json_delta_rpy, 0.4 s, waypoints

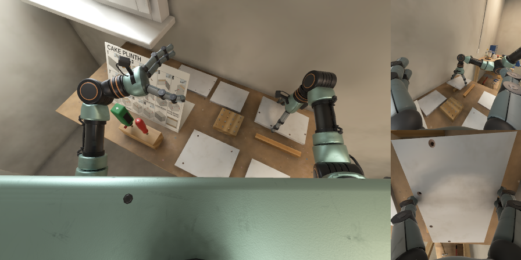R 495 -376 89, 1 14 -99, 92 -40 -4, 126, tips 0 -82 142, 12 80 143, -12 80 143. L 449 51 406, 21 -97 13, -98 -21 1, 126, tips 0 90 135, 12 -89 136, -12 -90 136. Base. Camera 114 -1 744, 42 0 -91, 1 -100 0

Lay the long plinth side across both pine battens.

{"right": {"position": {"x": 3.5, "y": -29.5, "z": -29.3}, "rotation": {"roll": -6.7, "pitch": 0.4, "yaw": -2.4}, "thumb": {"thumb_x": 0.0, "thumb_y": 37.0, "thumb_z": 9.0}, "index": {"index_x": 0.0, "index_y": -26.1, "index_z": 8.1}, "middle": {"middle_x": 0.0, "middle_y": -28.0, "middle_z": 7.9}}, "left": {"position": {"x": -0.1, "y": 0.4, "z": 0.0}, "thumb": {"thumb_x": 0.0, "thumb_y": 0.5, "thumb_z": 0.3}, "index": {"index_x": 0.0, "index_y": -0.4, "index_z": -0.3}, "middle": {"middle_x": 0.0, "middle_y": 0.2, "middle_z": -0.2}}, "base": {"forward": -0.2, "left": 0.1, "turn_left": 0.0}}
